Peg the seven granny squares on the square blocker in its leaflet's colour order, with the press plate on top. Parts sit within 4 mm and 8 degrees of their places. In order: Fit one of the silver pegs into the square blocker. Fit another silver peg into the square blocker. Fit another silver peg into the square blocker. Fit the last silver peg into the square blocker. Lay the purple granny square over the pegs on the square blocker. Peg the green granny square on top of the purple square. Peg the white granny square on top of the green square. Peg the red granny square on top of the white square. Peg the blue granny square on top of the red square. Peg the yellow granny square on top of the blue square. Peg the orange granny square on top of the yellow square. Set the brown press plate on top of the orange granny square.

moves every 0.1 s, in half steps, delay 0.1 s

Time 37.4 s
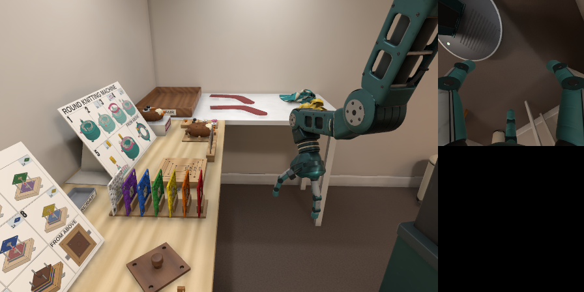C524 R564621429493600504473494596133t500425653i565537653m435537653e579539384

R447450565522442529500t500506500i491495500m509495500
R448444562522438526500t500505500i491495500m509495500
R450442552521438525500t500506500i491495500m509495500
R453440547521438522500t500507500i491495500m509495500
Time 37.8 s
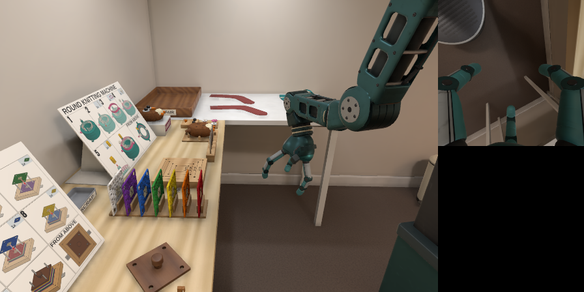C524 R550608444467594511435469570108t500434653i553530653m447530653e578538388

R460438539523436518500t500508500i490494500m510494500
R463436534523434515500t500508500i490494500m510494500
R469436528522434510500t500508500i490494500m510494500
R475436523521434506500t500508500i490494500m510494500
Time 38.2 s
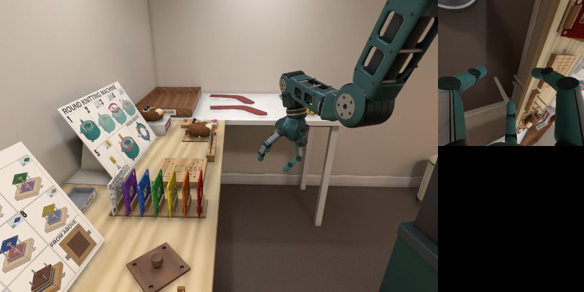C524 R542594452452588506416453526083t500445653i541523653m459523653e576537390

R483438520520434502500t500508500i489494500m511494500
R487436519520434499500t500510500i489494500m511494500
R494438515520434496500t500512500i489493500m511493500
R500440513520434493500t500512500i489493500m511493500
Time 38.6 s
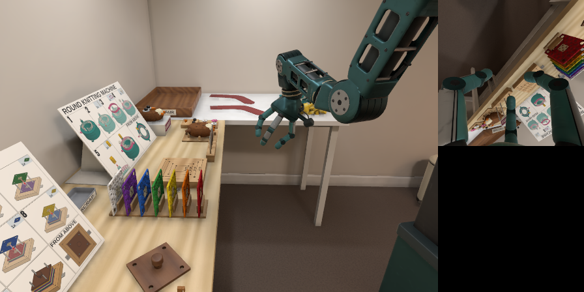C524 R539582455452588496414452482058t500455653i529517653m471517653e575536393

R506438513519434489500t500513499i488493499m512493499
R512438514521436485500t500513499i494497499m506497499
R519440513520438481500t500513500i495497500m505497500
R523438515522438476500t500512500i497498500m503498500
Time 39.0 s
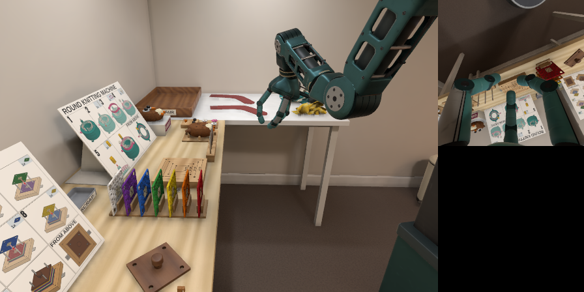C524 R542568458467594489433469433028t500474652i518510653m482510652e572534396

R528434518522440474500t500503499i494497498m506497498
R534434519521442469500t500513494i480489489m520489489
R534438519518448469500t500502500i499500500m501500500
R530448517517460473500t500508497i493496496m507496496
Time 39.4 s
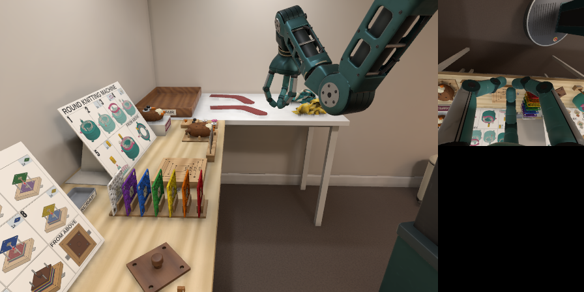C524 R550554462491600495464493407004t500485649i507504648m493504648e570533399

R520466512512474483500t500496503i508505504m492505504
R509486505t500498502
R503498500500498497500
hold
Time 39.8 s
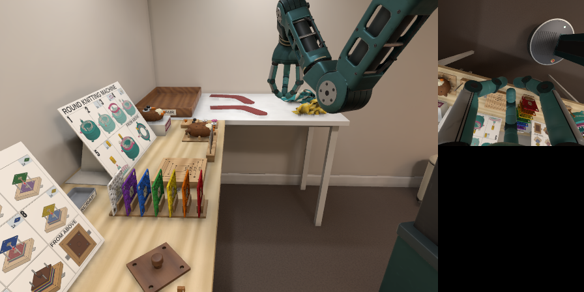C524 R553549464500600500475500403015t500483652i513508652m487508652e569532399

hold
B503500496
B510500485
B521499469
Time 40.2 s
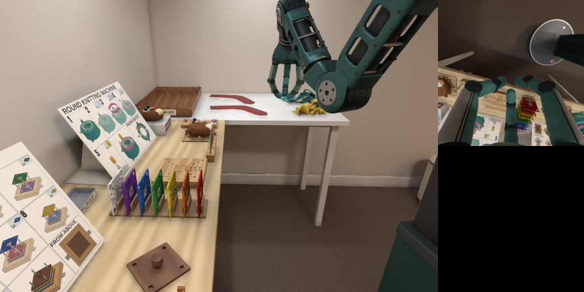C524 R553549465500600500474500403018t500483652i515509652m485509652e569532400

B531499455
R502506511 B539498444
B545497435
R504502504 B549497429
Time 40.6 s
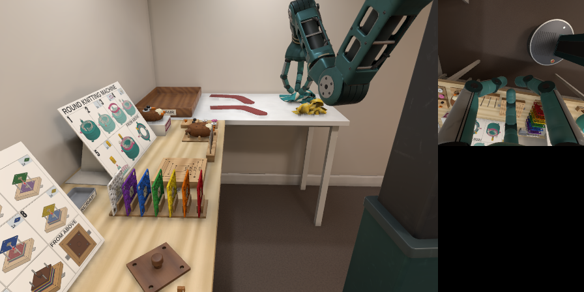C524 R573549486500600500458500409018t500483652i515509652m485509652e578532419

B550497429
B549497429
B545497434
B540498442
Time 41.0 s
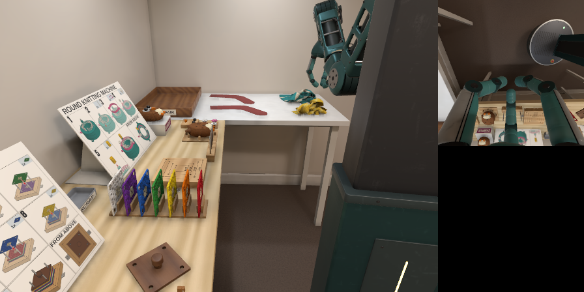C524 R602550507500600500440500420018t500483652i515509652m485509652e593532441

B532498454
B523499466
R496496494 B513499482
B508499498
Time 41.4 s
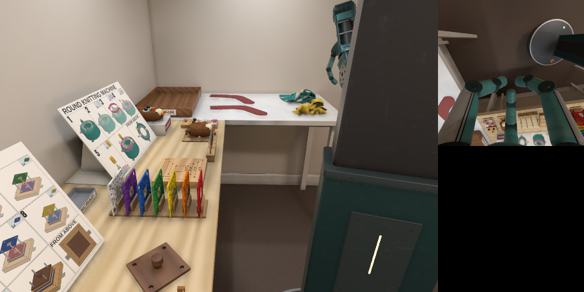C524 R619550516500600499431499427018t500483652i515509652m485509652e602532450

R493496495 B513500513
B526500528
R499504508 B540501541
B551502552
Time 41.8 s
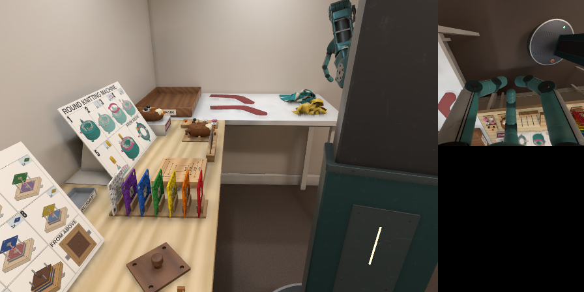C524 R613548522500600501435501424018t500483652i515509652m485509652e601532456

B558503560
B559503561
B557503558
B550502551
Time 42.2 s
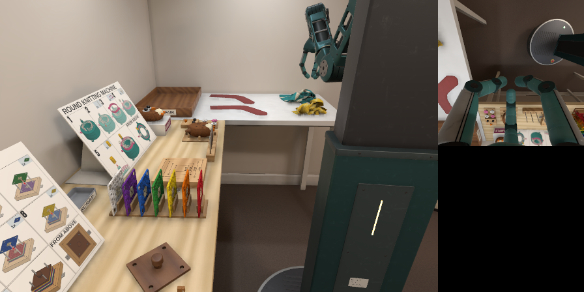C524 R598550550500600499449499414018t500483652i515509652m485509652e597532480

B540502541
B527501528
B512501513
R504496493 B502500506
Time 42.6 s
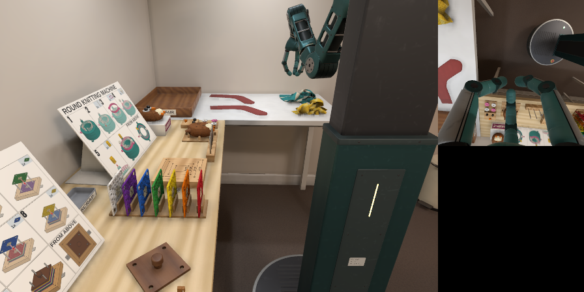C524 R584550565500600499459499409018t500483652i515509652m485509652e590532497

B499500510
B500500520
B500500531
R496504507 B500500540
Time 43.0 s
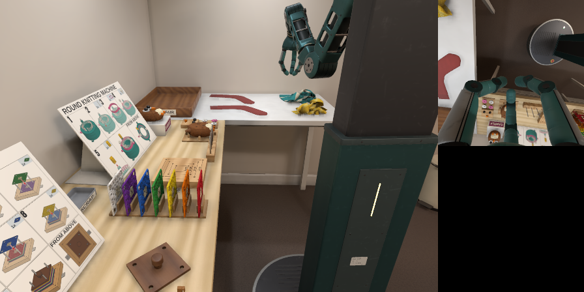C524 R578549562500600500464500407018t500483652i515509652m485509652e587532496

B500500549
B500500556
B500500562
B500500568
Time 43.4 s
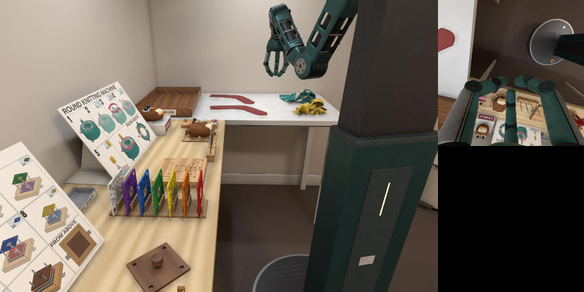C524 R558549557500600500480500402018t500483652i515509652m485509652e578532494

R499500498 B500500574
R498500501500498500500 B500500578
B500500580
B500500582
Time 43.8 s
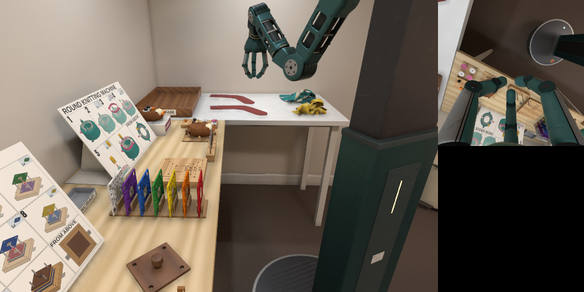C524 R535549546500600500501500400018t500483652i515509652m485509652e569532489

B500500583
B500500581
B500500579
B501500576
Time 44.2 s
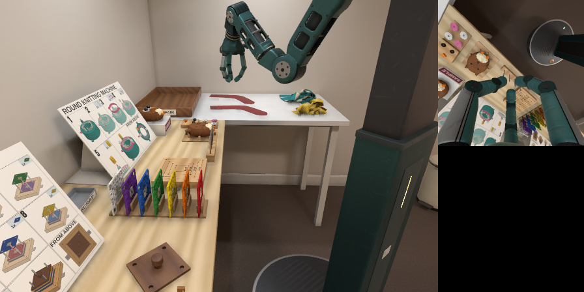C524 R509549524500600500528500404018t500483652i515509652m485509652e556532478

B501500572
B500500567
B500500561
B500500554
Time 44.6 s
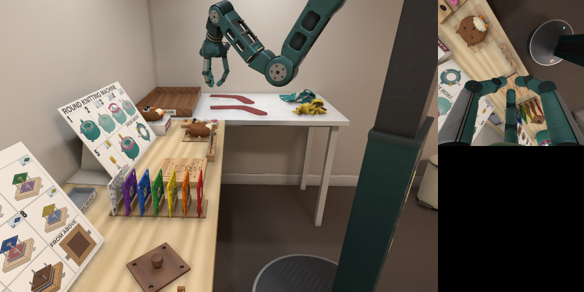C524 R495549507500600500545500411018t500483652i515509652m485509652e551532470

B500500546
B500500537
B500500529
R499500504 B500500519
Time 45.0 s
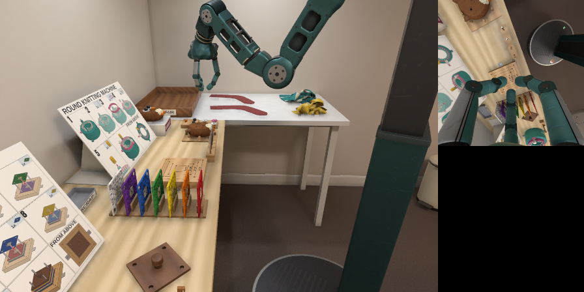C524 R487549492500600500556500417018t500483652i515509652m485509652e547532463

B500500510
R502500502500502500500
hold
hold
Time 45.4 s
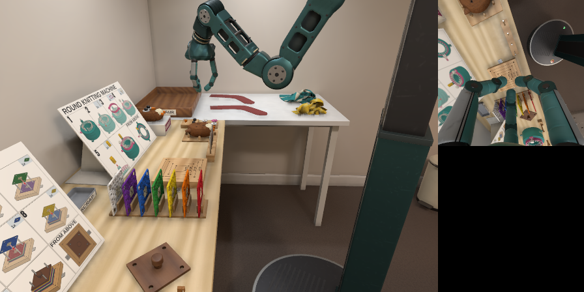C524 R486549490500600500558500418018t500483652i515509652m485509652e546532461

hold
hold
R500508500e500508500
R500520500e500522500
R500534500e500534500
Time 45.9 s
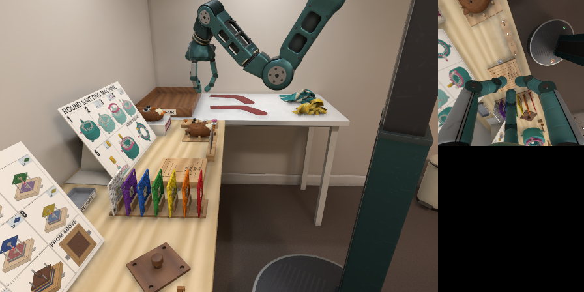C524 R486551490500600500558500418018t500483652i515509652m485509652e546533461

R500544500e502542498
R500554500e507546497
R500550500e504544499
R500542500e500542500
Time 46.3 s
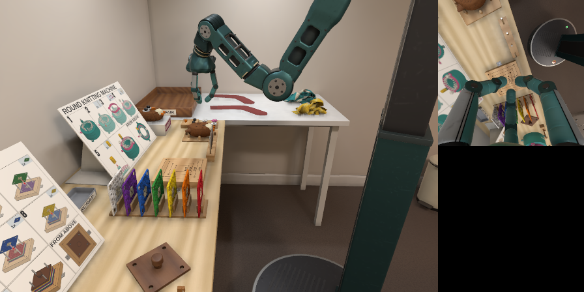C524 R486561490500600500558500418018t500483652i515509652m485509652e547541461

R500540500e498542500
R500540500e500542500
R500540500e500540500
R500540500e500540500
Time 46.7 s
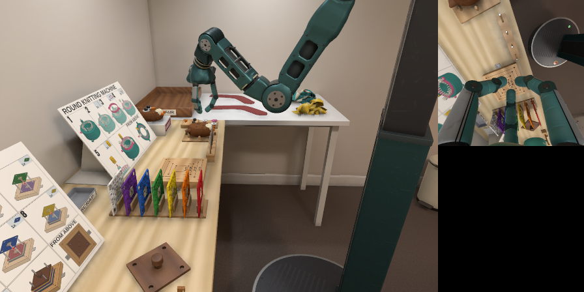C524 R486571490500600500558500418018t500483652i515509652m485509652e547553461

R500542498e500542500
R500542498e500542500
R500540500e500542500
R500538500e498540500
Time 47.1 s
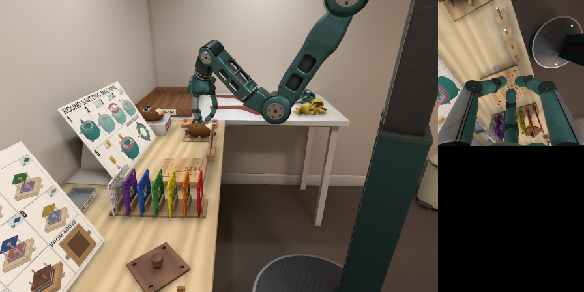C524 R486580490500600500558500418018t500483652i515509652m485509652e547562461

R500532500e496538501
R500520500e493528503
hold
hold
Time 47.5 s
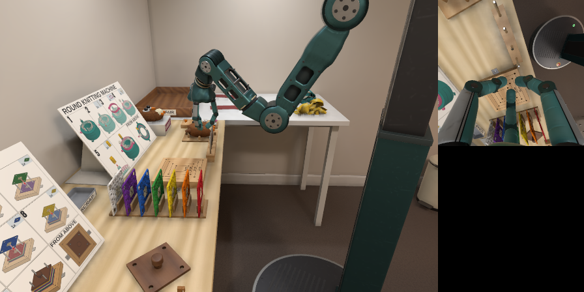C524 R486584490500600500558500418018t500483652i515509652m485509652e546568461

hold
hold
hold
R509512506
R521524510500498500500
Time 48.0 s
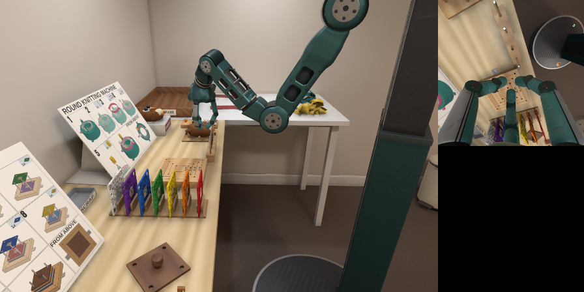C524 R486585490500600500558500418018t500483652i515509652m485509652e547568461

R530534513
R532542514500498502500
R523548510
R510550504t500502500i498499500m502499500
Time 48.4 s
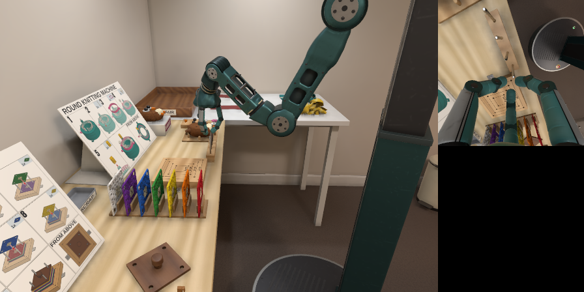C524 R492593492500600500559500419018t500483652i515509652m485509652e556571460

R502540500t500504500i496498500m504498500
R500526500t500504500
R500512500t500504500i496498500m504498500
Rt500504500i496498500m504498500
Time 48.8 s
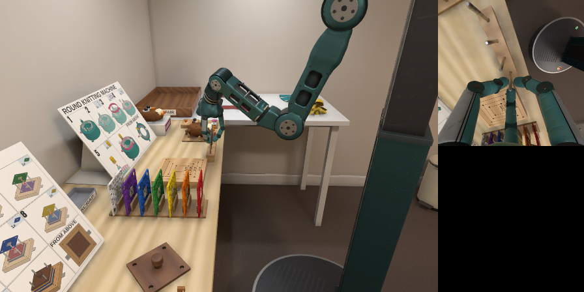C524 R493600493500600500559500419010t500487652i512507652m488507652e559572459

Rt500504500i496498500m504498500
Rt500504500i496497500m504497500
Rt500500499i499499500m501499500
Rt500503498i495497497m505497497
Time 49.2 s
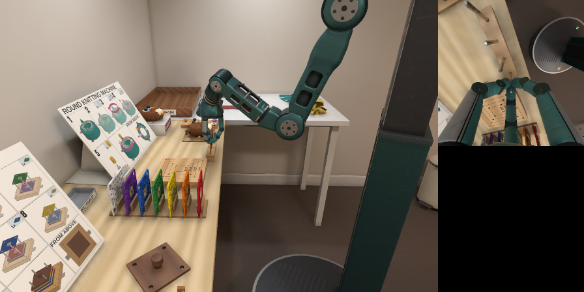C524 R493600493500600500559500419003t500490653i509505653m491505653e559572459

Rt500507497i491495494m509495494
Rt500509495i488493492m512493492
R500498500
R500488500i489494493m511494493
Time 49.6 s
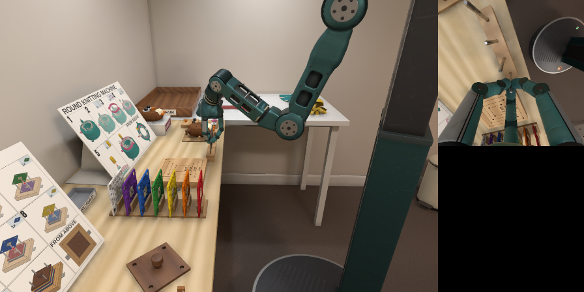C524 R493600493500600500559500419001t500491652i508504652m492504652e559572459

R498476500t500508496
R498470500
R498470498498498498500
R487472483
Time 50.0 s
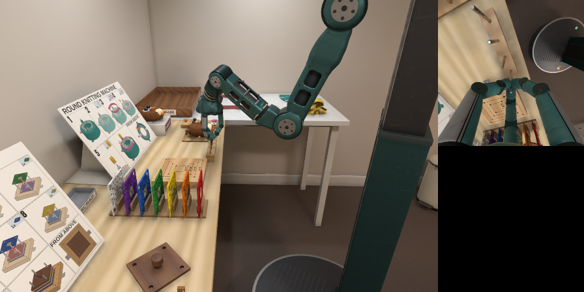C524 R493595493500600500559500419001t500491652i507504652m493504652e556571460

R469474466
R451486445
R437496432
R430502425
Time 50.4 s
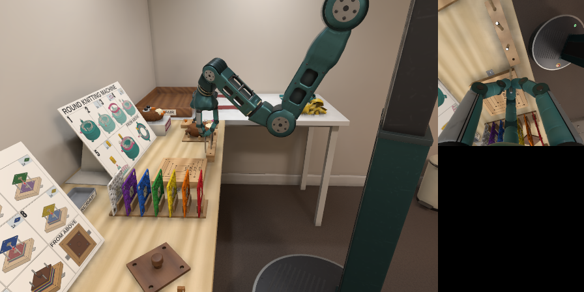C524 R487591486500600499559499420001t500491652i507504652m493504652e550569459

R430502423
R432502425
R432500425
R432500425
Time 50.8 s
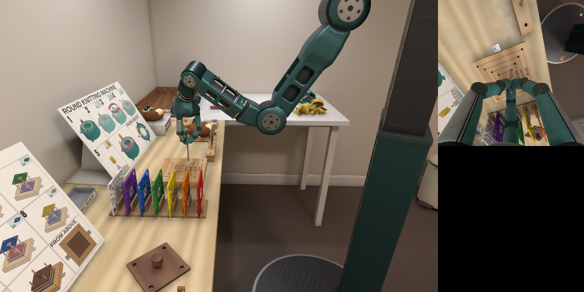C524 R470591468501600500559499420001t500491652i507504652m493504652e537563451

R436502428
R456508452
R480514476
R495512495
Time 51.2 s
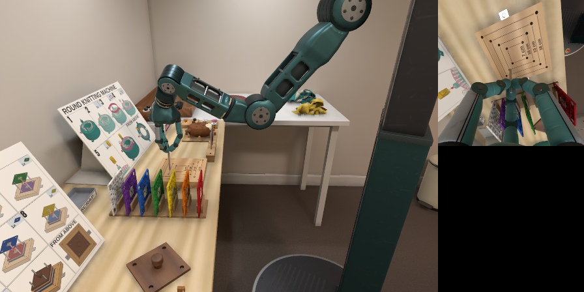C524 R458592455501600500559499420001t500491652i507504652m493504652e530558446

R500506500
hold
hold
hold
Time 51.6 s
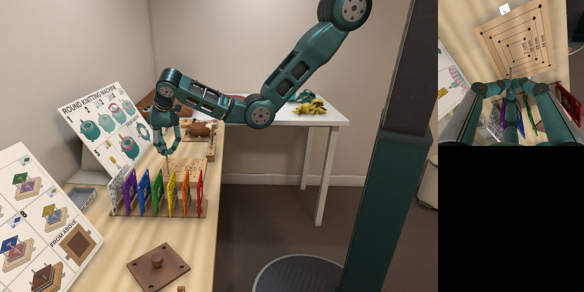C524 R458594454501600499559499420001t500491652i507504652m493504652e530558446

hold
R502502502
R502508502
R500510502
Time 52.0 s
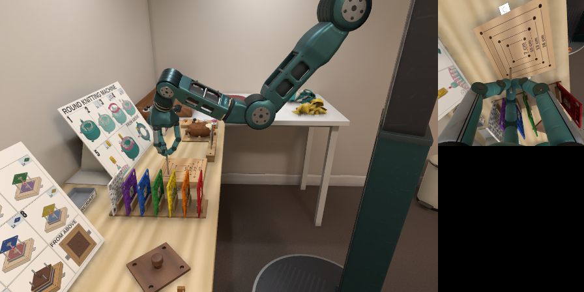C524 R458594455500600499559499420001t500491652i507504652m493504652e530558446

R500508500
hold
R500500500i490493493m510493493
Ri490493493m510493493
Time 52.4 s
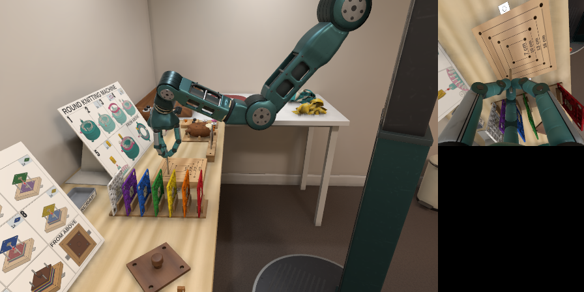C524 R458596455501600499559499420001t500491652i508504652m493504652e531559446

Ri490493493m510493493
Ri490493494m510493494
R500506500i490493494m510493494
R500516500502502502500i490493494m510493494
R500522500t500504498i495496497m505496497
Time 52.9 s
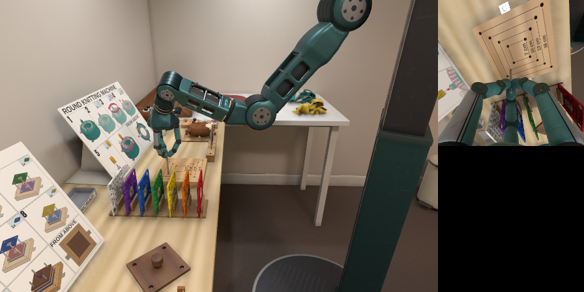C524 R458597455500600500559500419001t500491651i508504652m492504652e531559446

R500520500t500499500i499500500m501500500
R498512500i501500500m499500500
R500506500t500499500i501501500m499501500
Rt500498499i502501499m498501499
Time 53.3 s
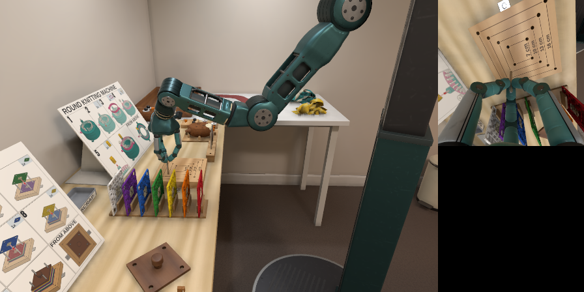C524 R458600455500600500559500419004t500489652i509505652m491505652e532559446

Rt500497499i502501499m498501499
Rt500495500i505503500m495503500
Rt500496501
Rt500497501
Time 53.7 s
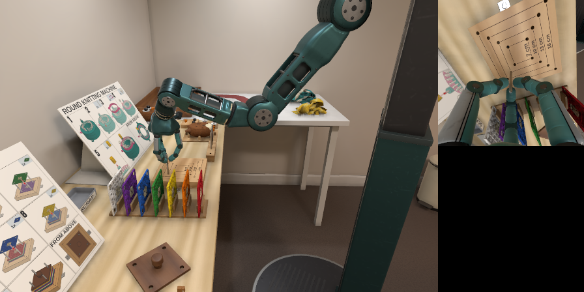C524 R458600455499600500559500419014t500485652i513508652m487508652e532559446

R500490502
R500474500
R500464500
R500460500
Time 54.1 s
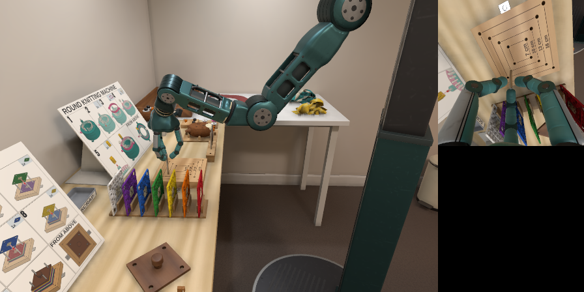C524 R458596455499600500559500419017t500483652i514508652m486508652e531559446

R508466512
R523474532
R539484554
R554490573
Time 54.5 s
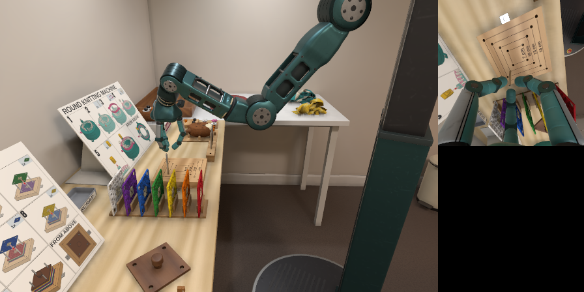C524 R462590461499600500559501419017t500483652i514508652m486508652e533560449

R562496584
R564500586500500498500
R562502586
R562504586
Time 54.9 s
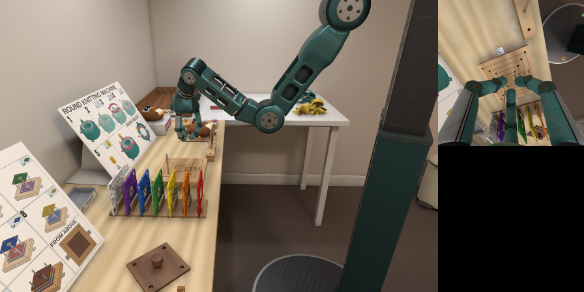C524 R474589477500600500559500419017t500483652i514508652m486508652e540565455

R564504586
R564502584
R557500577
R547500565
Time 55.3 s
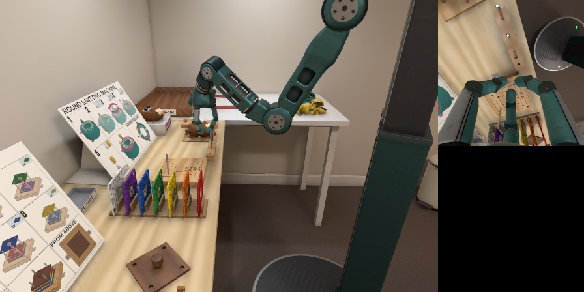C524 R488590495500600500559500419017t500483652i514508652m486508652e549569462

R531502542
R513502519
hold
hold
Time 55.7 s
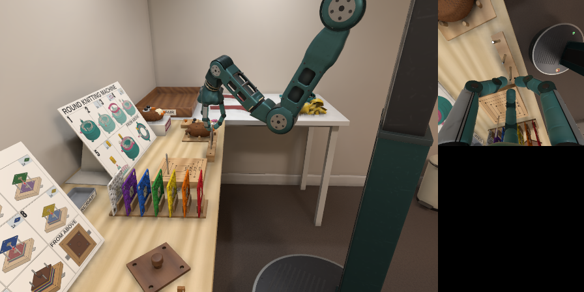C524 R493590503500600500559500419017t500483652i514508652m486508652e553570465

R498512498
R498526498
R498536498
R498540498t500502500i498499500m502499500
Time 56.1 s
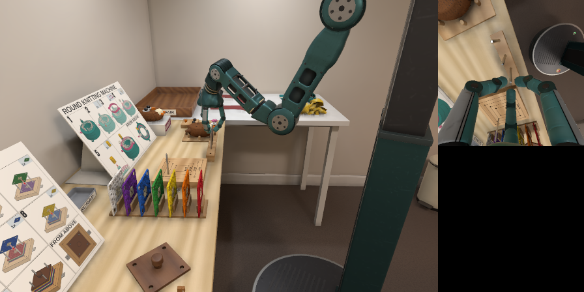C524 R493595502500600500559500419017t500483652i514508652m486508652e555571464

R500532500t500504500i496498500m504498500
R500520500t500504500
R500510500t500504500i496498500m504498500
Rt500504500i496498500m504498500
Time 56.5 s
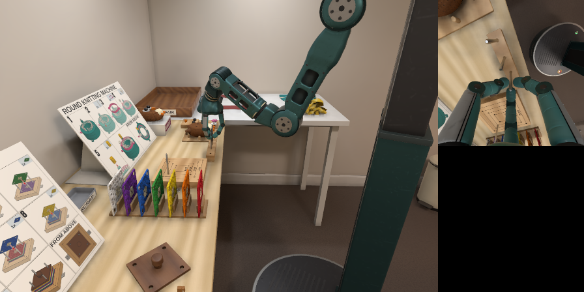C524 R493600502500600500559500419008t500488652i511506652m489506652e557571463

Rt500504500i496498500m504498500
Rt500504500i496498500m504498500
Rt500501499i497498498m503498498
Rt500504497i493496495m507496495
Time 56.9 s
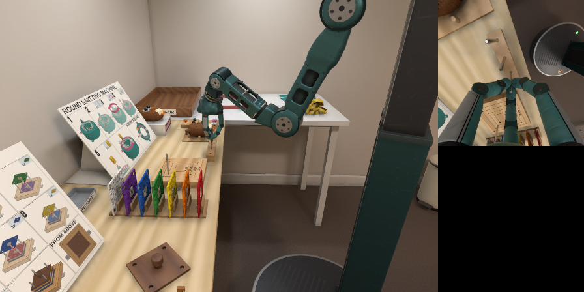C524 R493600502500600500559500419003t500491653i509505653m491505653e557571463

Rt500508495i489494492m511494492
Ri489494493m511494493
R500498500t500508496
R500488500i490494494
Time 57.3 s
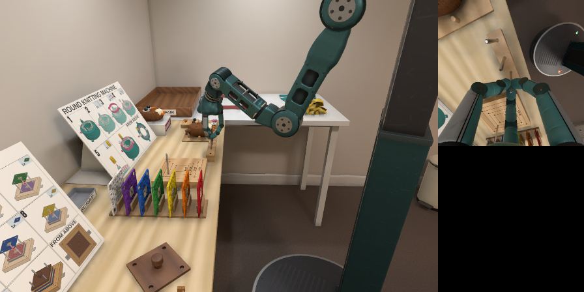C524 R493600502500600500559500419001t500491652i508504652m493504652e557571463

R500474500m510494494
R500470500
R499470496
R494472479
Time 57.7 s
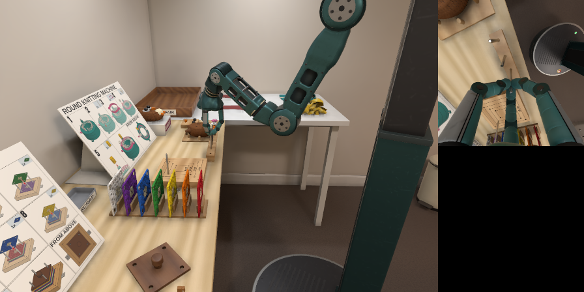C524 R493594502500600500559500419001t500491652i508504652m492504652e555570464

R485474457
R477486433498500498500
R471496412
R470502403
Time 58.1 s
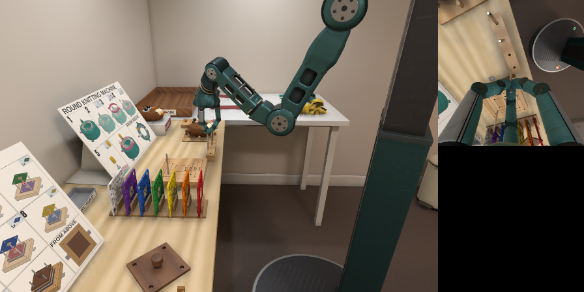C524 R489591491501600500559499419001t500491652i508504652m492504652e552570461

R468502403
R468502405
R468500405
R470502403
